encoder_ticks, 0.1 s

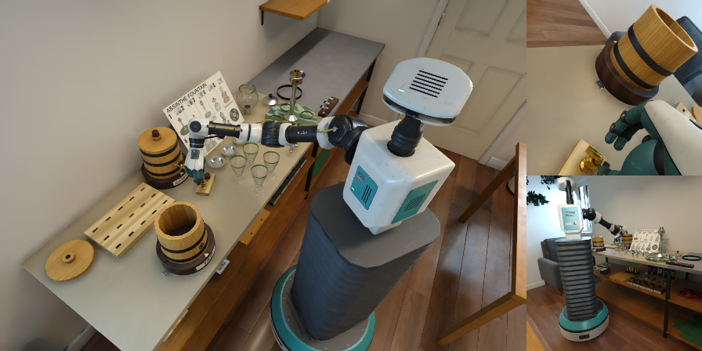R joints 29 51 63 81 -94 -79, 439 -521 894, 0 0 -100, 47 88 0, 27, tips 15 26 124, 23 68 125, 6 68 125, -10 40 66, -22 39 60. Torso joints 377. Base. Camera 565 369 1857, -29 -61 -74, -92 40 3
2383,2629,2762,2965,984,1152,27,15,26,124,23,68,125,6,68,125,-10,40,66,-22,39,60,377,0,0,2048

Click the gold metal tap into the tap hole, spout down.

2388,2609,2723,2945,991,1114,27,15,26,124,23,68,125,6,68,126,-10,40,67,-21,39,60,377,0,0,2048
